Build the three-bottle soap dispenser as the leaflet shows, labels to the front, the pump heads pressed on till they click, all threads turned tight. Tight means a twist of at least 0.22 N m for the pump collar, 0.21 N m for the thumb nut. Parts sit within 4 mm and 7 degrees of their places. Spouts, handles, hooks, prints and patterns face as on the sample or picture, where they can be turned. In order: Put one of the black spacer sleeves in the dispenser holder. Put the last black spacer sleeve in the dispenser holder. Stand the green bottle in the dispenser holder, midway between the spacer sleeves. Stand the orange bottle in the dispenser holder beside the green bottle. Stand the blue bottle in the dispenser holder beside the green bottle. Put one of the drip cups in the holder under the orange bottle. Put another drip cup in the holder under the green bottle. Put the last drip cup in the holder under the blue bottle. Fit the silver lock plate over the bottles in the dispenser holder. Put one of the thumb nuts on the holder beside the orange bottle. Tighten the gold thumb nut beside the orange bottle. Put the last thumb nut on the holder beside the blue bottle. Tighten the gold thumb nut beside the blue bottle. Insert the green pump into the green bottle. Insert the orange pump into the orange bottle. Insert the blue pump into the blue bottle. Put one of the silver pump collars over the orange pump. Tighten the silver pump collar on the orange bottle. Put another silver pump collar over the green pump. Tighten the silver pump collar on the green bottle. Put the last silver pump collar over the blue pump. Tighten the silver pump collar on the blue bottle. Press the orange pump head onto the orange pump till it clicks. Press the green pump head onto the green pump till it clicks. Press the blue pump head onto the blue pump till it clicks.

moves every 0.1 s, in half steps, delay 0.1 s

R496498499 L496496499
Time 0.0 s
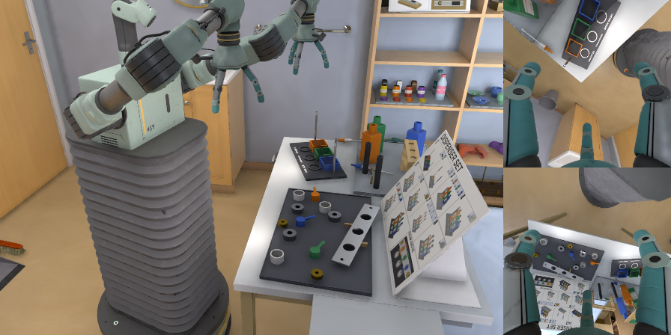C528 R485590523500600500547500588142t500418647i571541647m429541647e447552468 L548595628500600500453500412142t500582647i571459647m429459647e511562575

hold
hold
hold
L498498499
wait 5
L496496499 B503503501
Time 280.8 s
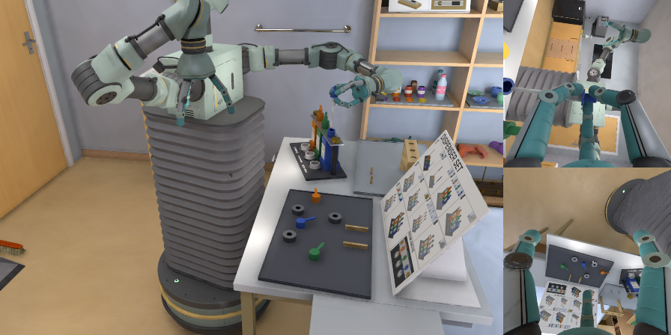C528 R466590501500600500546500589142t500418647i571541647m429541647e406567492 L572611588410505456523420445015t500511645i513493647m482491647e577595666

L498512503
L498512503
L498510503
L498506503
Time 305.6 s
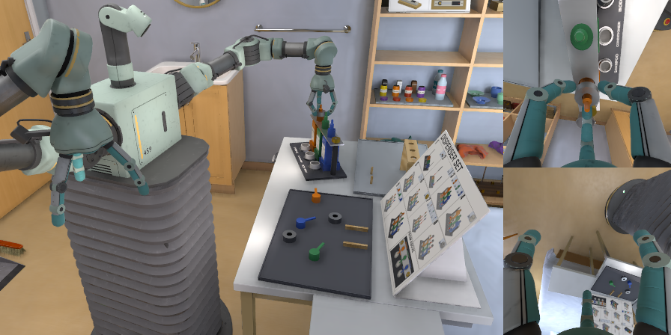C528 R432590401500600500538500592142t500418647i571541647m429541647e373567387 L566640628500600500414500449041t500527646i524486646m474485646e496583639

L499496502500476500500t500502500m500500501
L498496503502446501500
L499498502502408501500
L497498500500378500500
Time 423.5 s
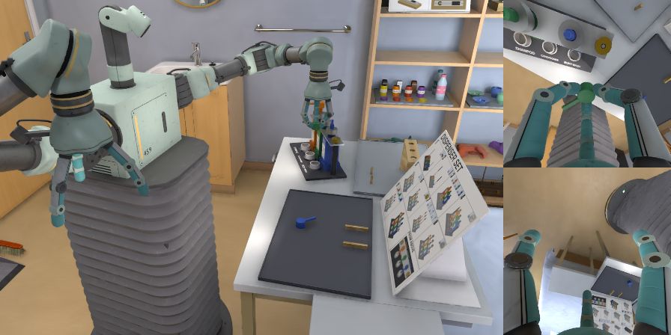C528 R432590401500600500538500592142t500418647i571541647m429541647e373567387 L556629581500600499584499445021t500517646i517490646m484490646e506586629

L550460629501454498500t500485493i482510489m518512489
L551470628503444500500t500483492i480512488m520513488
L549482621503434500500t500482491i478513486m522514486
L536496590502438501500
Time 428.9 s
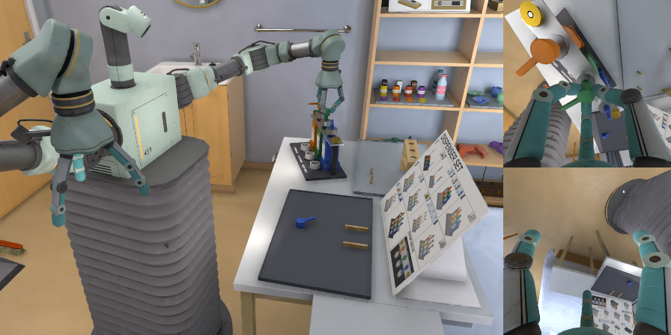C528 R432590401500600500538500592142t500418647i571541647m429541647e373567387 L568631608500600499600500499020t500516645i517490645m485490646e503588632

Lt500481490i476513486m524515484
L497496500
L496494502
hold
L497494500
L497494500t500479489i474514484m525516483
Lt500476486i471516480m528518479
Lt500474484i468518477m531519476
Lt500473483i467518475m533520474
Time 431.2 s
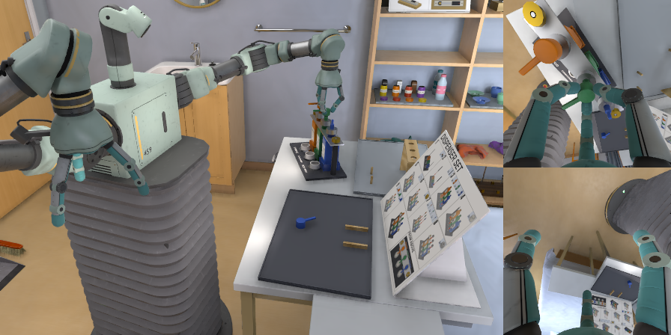C528 R432590401500600500538500592142t500418647i571541647m429541647e373567387 L568631609500600499600500500026t500520646i519490646m482489647e503588633

L497478500t500506500i505497500m496498499
L498462499500498500500i504497501m495498500
L495448489500484500500t500504501i502499501m497498500
L491448479502470501500t500503501i502499501m497499501
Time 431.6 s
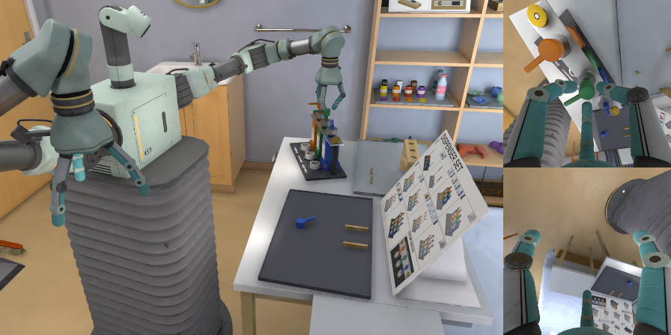C528 R432590401500600500538500592142t500418647i571541647m429541647e373567387 L568626608500600499600500502036t500525646i523487646m477487646e504585632

L484458457502458501500
L476474434500454500500t500502500
L469496406500452500500
L462514389500454500500
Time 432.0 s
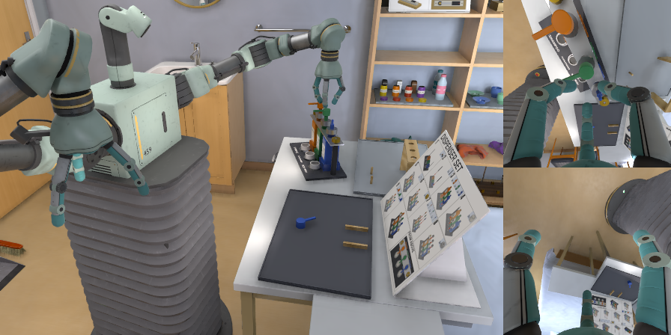C528 R432590401500600500538500592142t500418647i571541647m429541647e373567387 L565621599500600500596500527039t500528647i524487646m476486647e505584630

L458532376500458500500
L458542374499462502500
L458548374499462502500
L457550375499460502500
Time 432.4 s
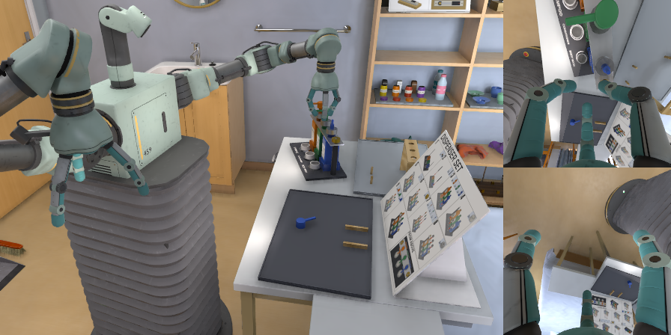C528 R432590401500600500538500592142t500418647i571541647m429541647e373567387 L559628578500600500587500548039t500528646i524487647m476486647e510589625

L457552375500458500500
L457554375500456500500
L457554375500454500500
L457554375499454502500
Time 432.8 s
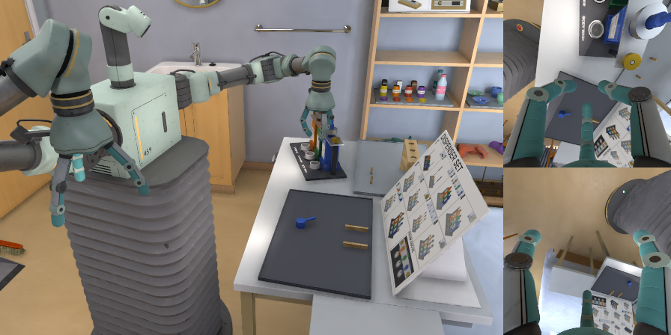C528 R432590401500600500538500592142t500418647i571541647m429541647e373567387 L552637556500600501573500568039t500528646i524487647m476486647e517596614

L458554376498454499500
L458554376498456499500e536546408
L458554376498460499500
L458554376499462502500e529534398
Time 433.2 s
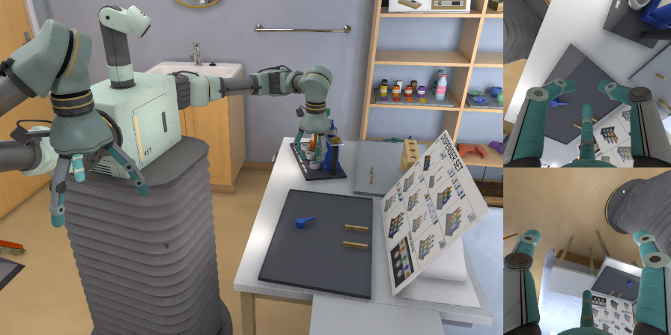C528 R432590401500600500538500592142t500418647i571541647m429541647e373567387 L545646535500600501553499585039t500528646i524487647m476486647e524604600

L458556376499466502500
L459558379500466500500
L457562381500464500500e511542392
L460564388500460500500e504544395
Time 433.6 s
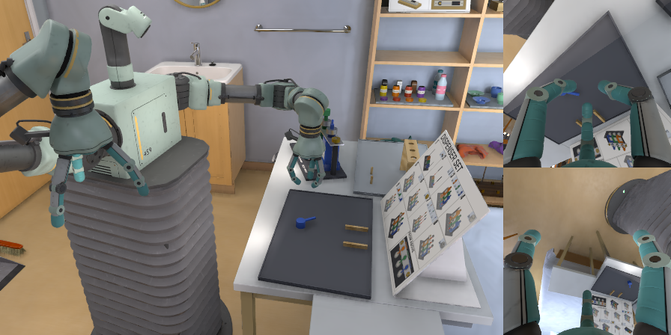C528 R432590400500600500538500592142t500418647i571541647m429541647e373567387 L538657514499600501535499594039t500528646i524487647m476486647e527611582

L466562404498456499500e499536408
L473558424498454499500e495536428
L482544453498462499500e494532454
L492530477498472499500
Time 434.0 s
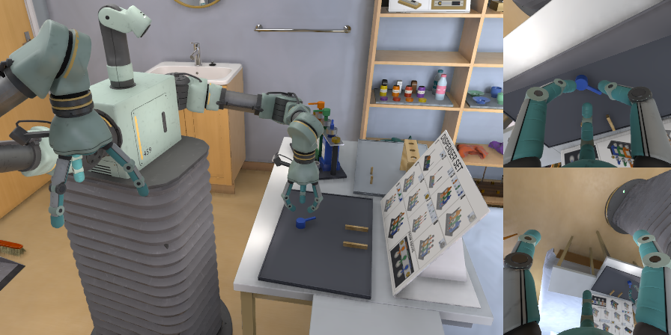C528 R432590400500600500538500592142t500418647i571541647m429541647e373567387 L534667499500600501511499599039t500528646i524487647m476486647e527617569

L496516495500484500500
hold
hold
hold
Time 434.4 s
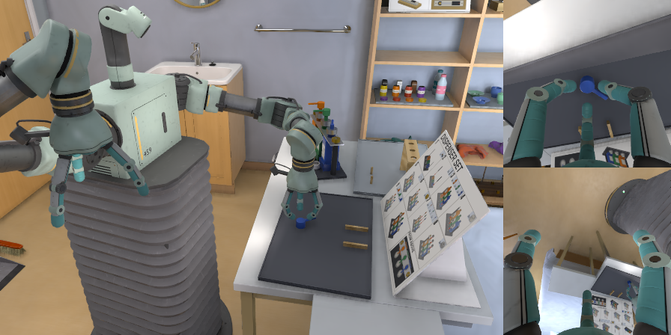C528 R432590400500600500538500592142t500418647i571541647m429541647e373567387 L533669498499600501504499600039t500528646i524487647m476486647e526619567

hold
hold
L499496504
L501496506
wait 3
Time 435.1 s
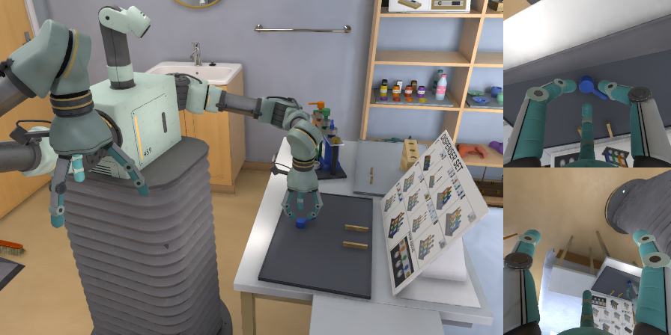C528 R432590400500600500538500592142t500418647i571541647m429541647e373567387 L534669499499600501504499600039t500528646i524487647m476486647e526619568

L499512502498502499500
L500528500497504498500t500496500i496502500m504502500
L498540499t500495500m505503500
L499540502i496502500m505503500
L499526502500502500500t500495500i496502500m505503500
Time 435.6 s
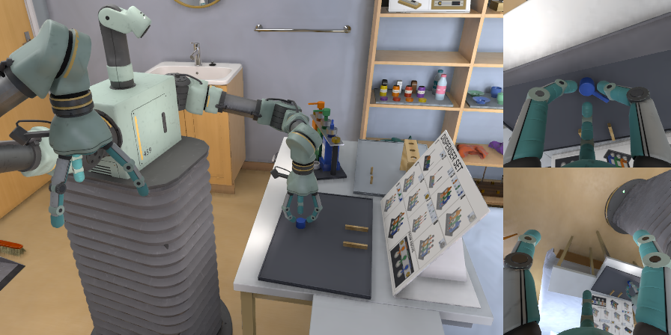C528 R432590400500600500538500592142t500418647i571541647m429541647e373567387 L534674498500600500505500600032t500524646i521488647m479488647e525623568

Lt500495500i496502500m505503500
L499502502i496502500m505503500
Li495502500m503501499
Lt500494497i491505496m510505495
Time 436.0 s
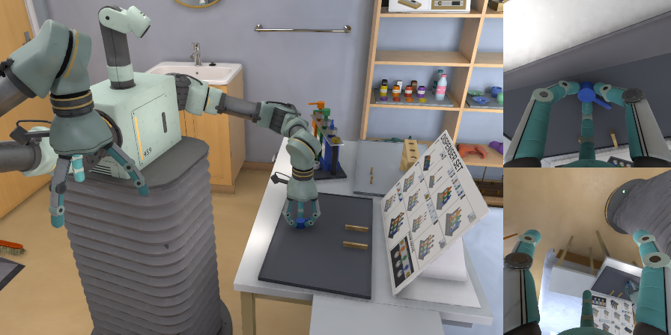C528 R432590400500600500538500592142t500418647i571541647m429541647e373567387 L534676498500600500506500600024t500520647i518490647m483490648e525624568

Lt500486493i483510490m518510489
Lt500481490i476514484m525514484
Lt500487494i483510490m518510490
L498490503500504500500i484509491m517510491
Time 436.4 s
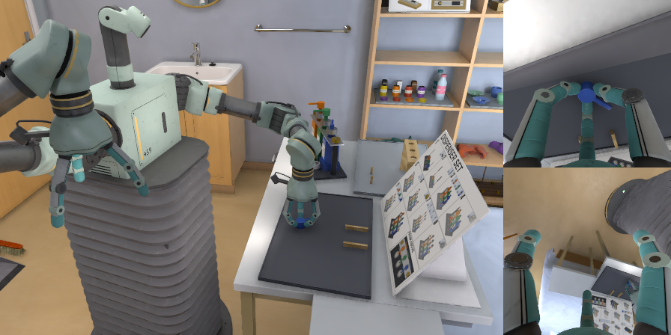C528 R432590400500600500538500592142t500418647i571541647m429541647e373567387 L534677498500600500506500600021t500519646i517491646m484491646e525624568

L498480503500510500500
L500464507498530499500
L505452513498558499500
L509442526500582500500
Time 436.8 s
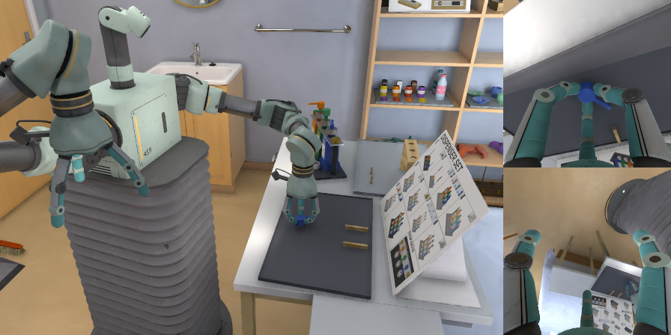C528 R432590400500600500538500592142t500418647i571541647m429541647e373567387 L534672499500600500521500598021t500519646i517490646m484491646e526620569

L514436539500596500500
L521434557500600500500t500487494i483510490m518510489
L526434573500602500500t500485493i481512488m521511488
L533434588500602500500t500483492i479513487m523513486
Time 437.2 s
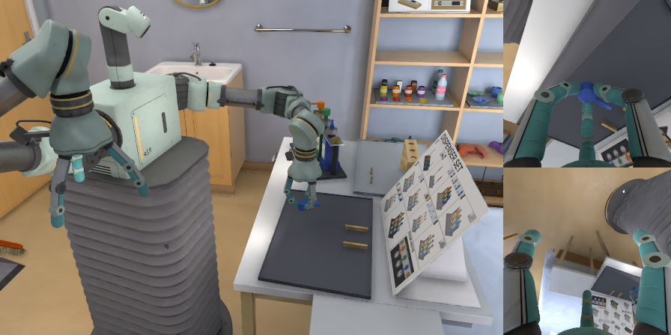C528 R432590400500600500538500592142t500418647i571541647m429541647e373567387 L537662507500600499570500571021t500519646i517491646m484491646e528608577

L540436602500600500500t500482491i477513485m523513485
L543438612500598500500
L545440619500592500500
L545444619501592498500
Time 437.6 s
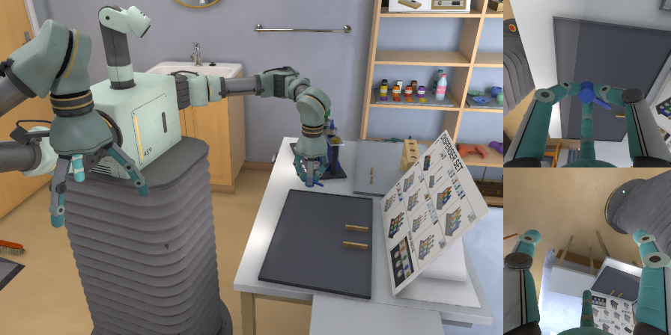C528 R432590400500600500538500592142t500418647i571541647m429541647e373567387 L544652524500600499597500522021t500519646i517491646m484492646e526596593

L543450615501596498500
L541454611501600498500
L541454608500602500500
L541454608500602500500
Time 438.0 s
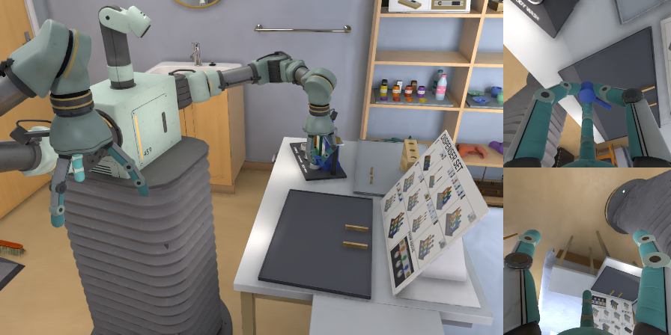C528 R432590401500600500538500592142t500418647i571541647m429541647e373567387 L551644543500600500594499467021t500519646i517491646m484492646e520588607

L541454608500602500500
L541454608501604498500
L541454608501604498500
L541454608501604498500
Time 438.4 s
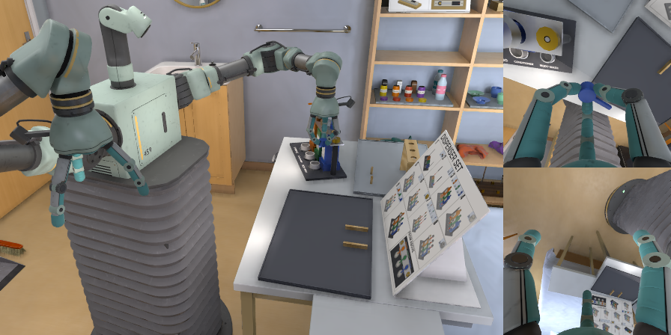C528 R432590401500600500538500592142t500418647i571541647m429541647e373567387 L558636561500600499560499420021t500519646i517491646m484492646e514582617

L541454608501602498500
L540456605501602498500
L540456605501602498500
L534460593501592498500
